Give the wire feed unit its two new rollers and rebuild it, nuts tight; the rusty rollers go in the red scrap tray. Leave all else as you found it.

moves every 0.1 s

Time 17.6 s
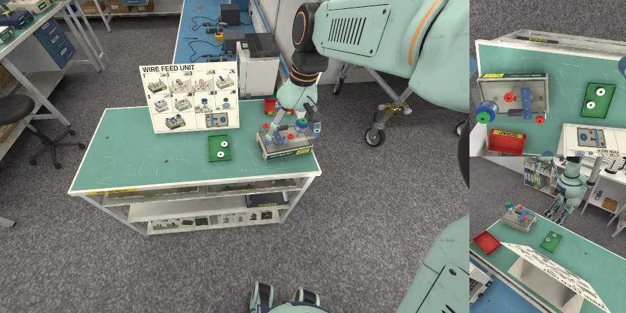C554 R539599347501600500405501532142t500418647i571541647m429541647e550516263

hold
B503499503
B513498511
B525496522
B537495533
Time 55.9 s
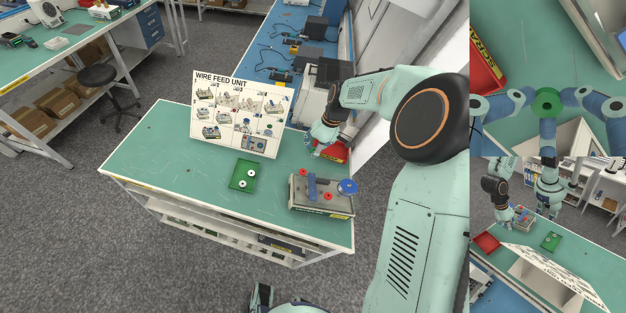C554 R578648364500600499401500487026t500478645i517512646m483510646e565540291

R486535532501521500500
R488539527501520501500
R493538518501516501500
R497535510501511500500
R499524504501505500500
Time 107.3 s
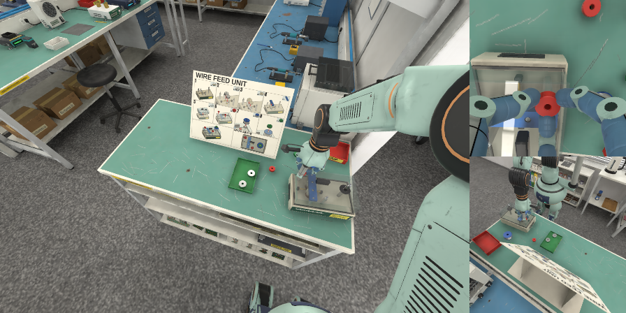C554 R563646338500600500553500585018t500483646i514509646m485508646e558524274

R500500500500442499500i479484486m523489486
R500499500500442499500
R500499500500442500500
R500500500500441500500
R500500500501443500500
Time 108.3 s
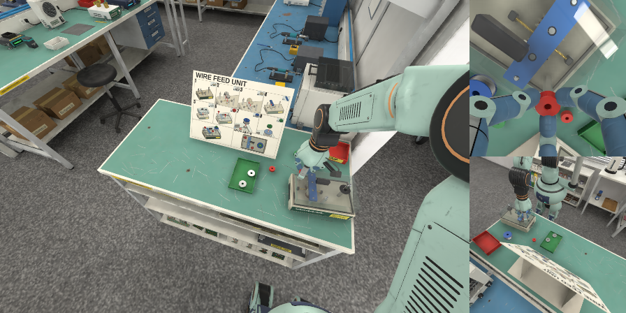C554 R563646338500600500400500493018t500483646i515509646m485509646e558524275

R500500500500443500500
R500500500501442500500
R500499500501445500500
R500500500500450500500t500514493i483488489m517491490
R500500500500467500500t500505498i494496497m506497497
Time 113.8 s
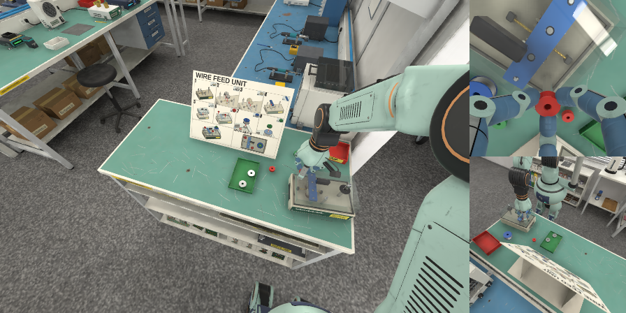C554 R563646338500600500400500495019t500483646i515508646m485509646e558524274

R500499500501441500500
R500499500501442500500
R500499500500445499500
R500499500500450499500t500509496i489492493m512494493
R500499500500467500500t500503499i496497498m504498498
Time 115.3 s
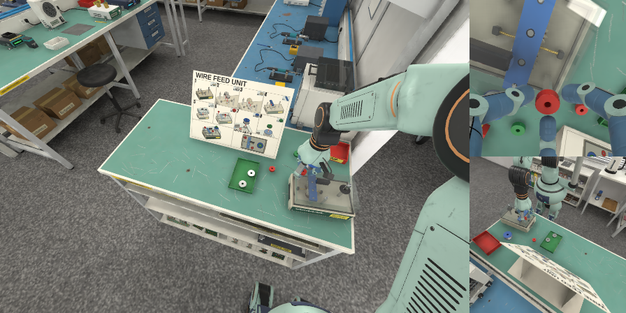C554 R563645338500600500410500544032t500476646i521512647m479512646e558523274

R500500500500559500500
R500500500500559501500
R500500500500558501500
R500500500499558500500
R500500500499559500500
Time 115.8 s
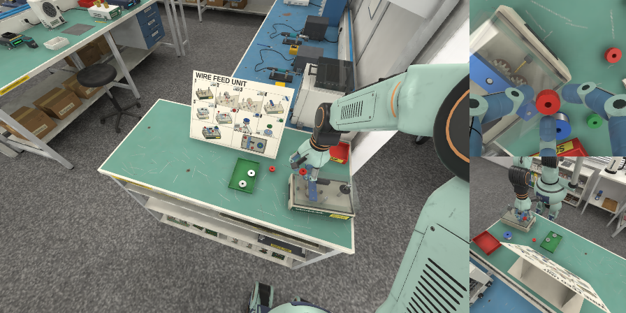C554 R563645338500600500500500600032t500476646i521512647m479512646e558523274

R500500500500558500500
R500500500500558500500
R500500500500559500500
R500500500500558500500
R500500500500559501500
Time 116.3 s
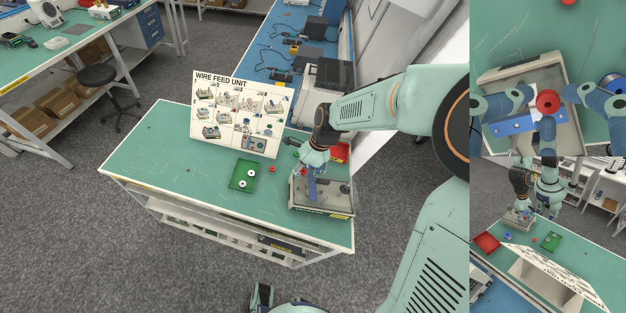C554 R563645338500600500589500545032t500476646i521512647m479512646e558523274

R500500500500559501500
R500501500500558500500
R500501500500559500500t500504500i496498500m504498500
R500502500500559500500
R500502500500555500500t500504500i496498500m504497500
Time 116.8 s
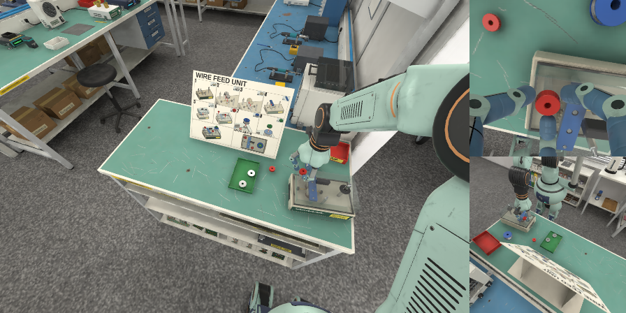C554 R563646338500600500579500439027t500479646i519511647m482511647e558523274

R500501500500534500500t500504500i495497500m504497500
Rt500504500m504497500
Rt500499500i495497500m500499500
R500500500500500500500t500503499i496498498m504497498
Rt500508496i490494494m511494494
R499500500500496500500t500510496i488494493m512493493
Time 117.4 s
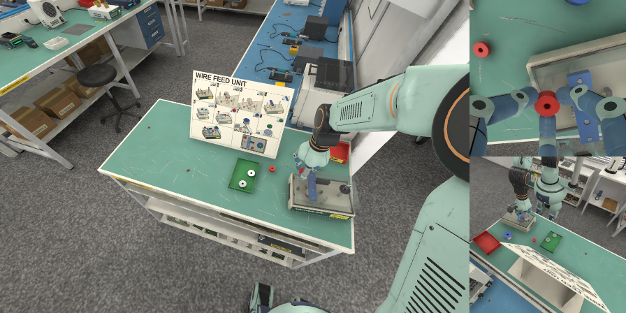C554 R563646338500600500557500418021t500481646i516509647m484509647e558523274

R499500500500475500500i489494494
R500500500500453500500
R500499500500443500500t500509496i488492493m512493494
R500499500500441500500t500510495i486491492m514492492
R500500500500442500500t500511495i485490491m516492492
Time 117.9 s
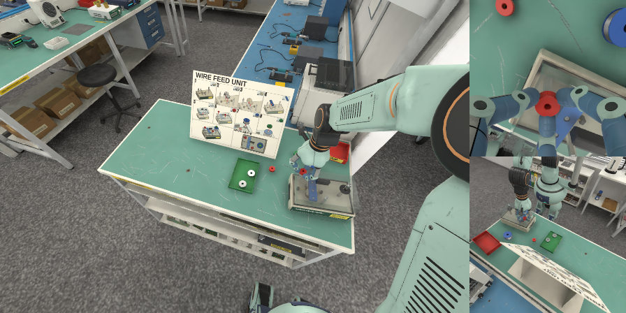C554 R563646338500600500599500485019t500482646i515509646m485508646e558524274

R500499500500441500500
R500499500501441500500
R500499500501442500500m516492491
R500499500500441500500
R500499500500442499500
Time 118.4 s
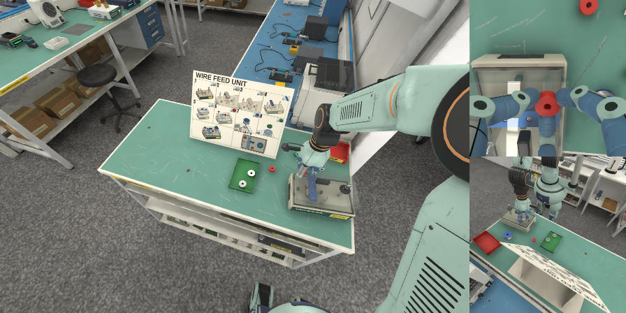C554 R563646338500600500557500582019t500482646i515509646m485508646e558524274

R500499500501442500500
R500499500500441500500
R500499500500442499500
R500499500500442500500
R500499500500441500500
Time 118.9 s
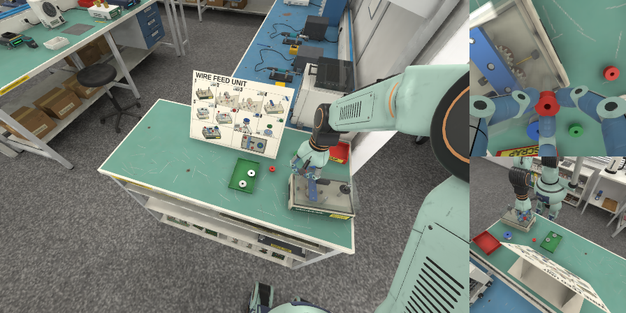C554 R563646338500600500451500587019t500482646i515509646m485508646e558524274

R500499500501441500500
R500499500501442500500
R500499500500442500500
R500499500500441499500i486489491
R500499500501441499500
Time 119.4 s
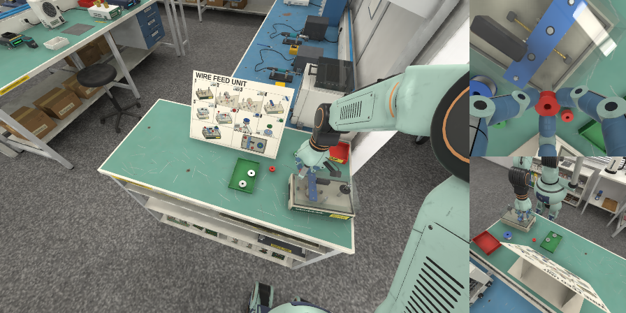C554 R563646338500600500400500495019t500482646i515509646m485508646e558524274

R500499500501442500500
R500499500500441500500
R500499500500444500500
R500499500500450500500t500509496i489492494m512494494
R500499500500467500500t500503499i496497498m504498498
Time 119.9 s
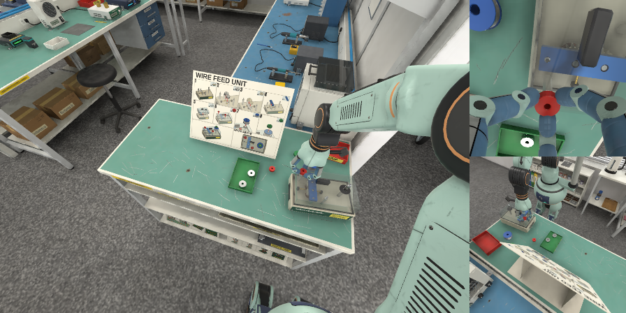C554 R563646338500600500455500411019t500482646i515508646m485508646e558524274

R500499500500488500500t500499500i501501500m499500500
R500498500500520500500t500497500i503501500m497502500
R500497500500546500500t500495500i504502500m496502500
R500498500500556500500
R500500500500559500500t500498500i502502500m497501500
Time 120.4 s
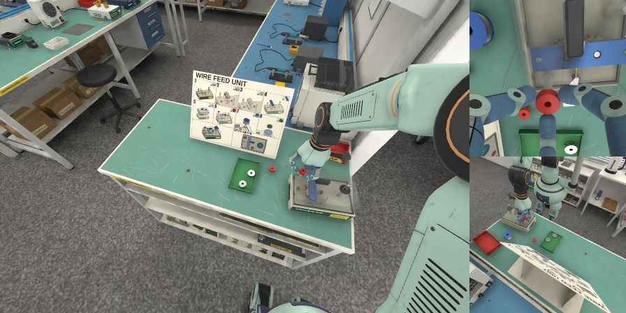C554 R563645338500600500421500439028t500477646i519511647m481511646e558523274

R500500500500558500500t500499500i502501500m498501500
R500500500499559500500t500499500
R500500500499559501500i501501500m499501500
R500500500500559501500
R500500500500559500500
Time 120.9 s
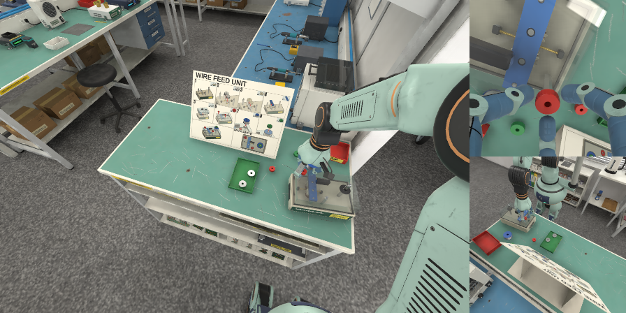C554 R563645338500600500410500544032t500476646i521512647m479512646e558523274

R500500500500559500500
R500500500500559500500
R500500500499558501500
R500500500499559501500
R500500500500558500500
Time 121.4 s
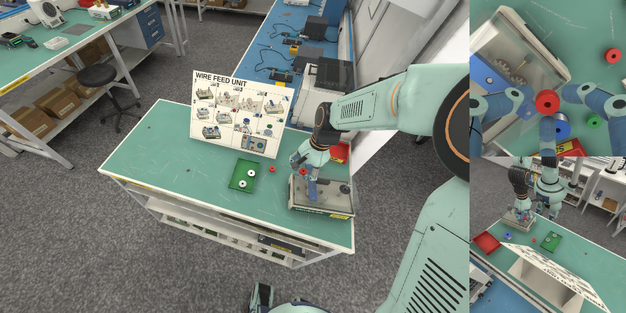C554 R563645338500600500500500600033t500476646i521512647m479512646e558523274

R500500500500559500500
R500500500500559500500
R500500500500559500500
R500500500500559500500
R500500500500559501500
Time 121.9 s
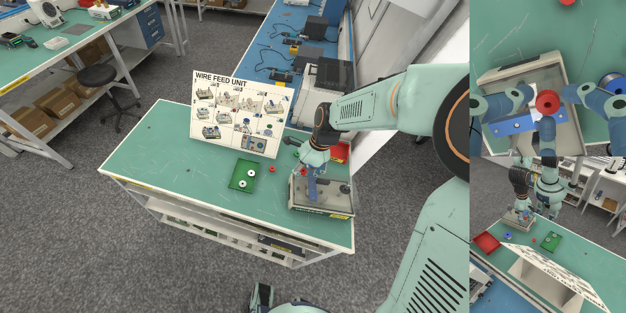C554 R563645338500600500590500544033t500476646i521512647m479512646e558523274

R500500500500559501500
R500501500500559500500
R500501500500558500500t500504500i496497500m504498500
R500502500500559500500
R500502500499554500500t500504500i496497500
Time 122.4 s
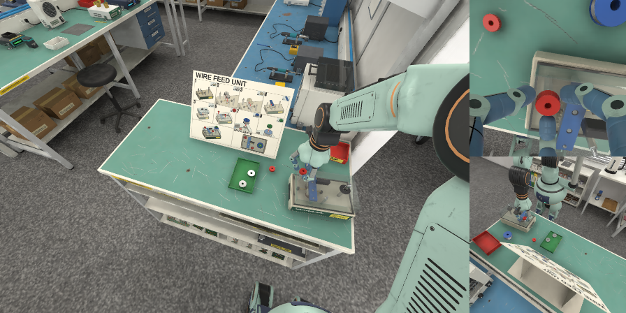C554 R563645338500600500579500439027t500479646i519511647m481511646e558523274

R500501500500534500500t500504500i495497500m504498500
R500500500500512500500t500504500i495498500m504498500
Rt500504500i499500500m501499500
Rt500503499i495498497m504497498
R500500500500496500500t500507496i489494493m510494494
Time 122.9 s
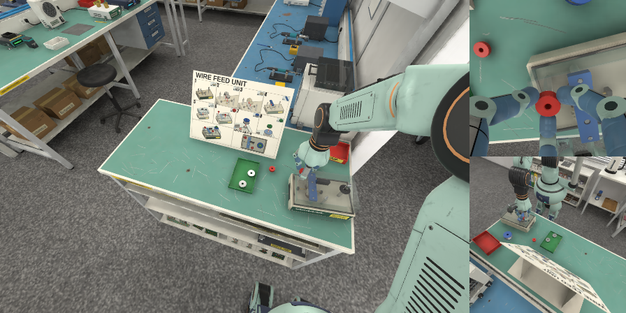C554 R563646338500600500557500418022t500482647i517509647m483510647e558523274

R500500499500475500500t500510494i484492491m514492492
R500500500500453500500t500508496i488493494m511494494
R500499500500444500500t500508496i488493494
R500499499501442500500t500509496i487492493m513494494
R500499500501441500500t500511495i485491492m515493492
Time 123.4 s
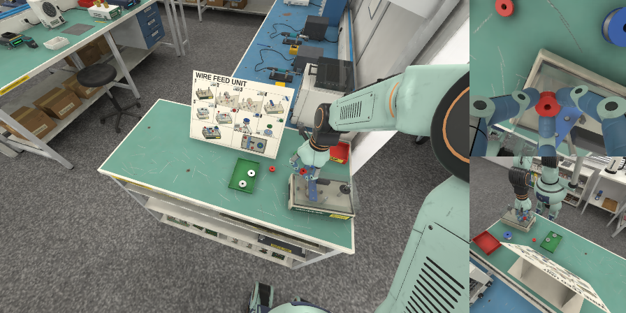C554 R563646338500600500599500485019t500482646i515509646m484508646e558523274

R500499500500441500500i485490491m516493492
R500499500500441500500
R500499500500441500500
R500499500500441500500
R500499500501442500500
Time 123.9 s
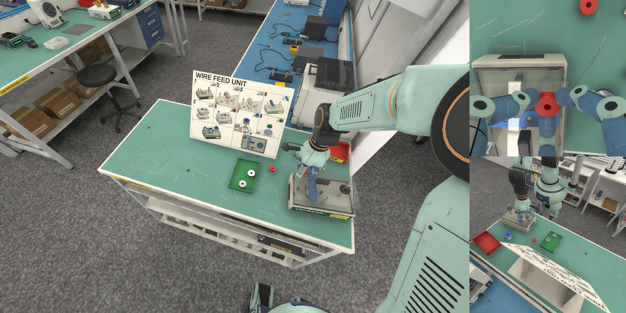C554 R563646338500600500557500582019t500482646i515508646m484508646e558524274

R500499500501441500500
R500499500500442499500
R500499500500442499500
R500499500500441500500
R500499500500442500500
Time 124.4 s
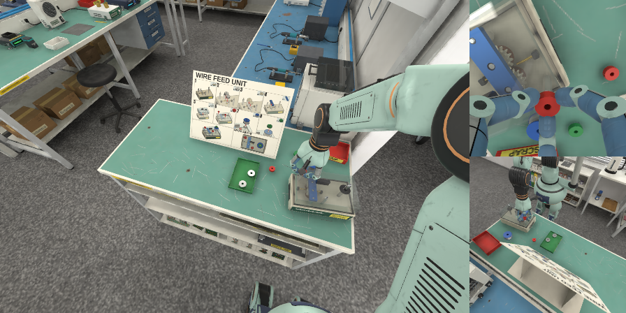C554 R563646338500600500452500588019t500482646i515508646m484508646e558523274

R500499500500441500500
R500499500501441500500
R500499500501441500500
R500499500500441499500
R500499500500441499500
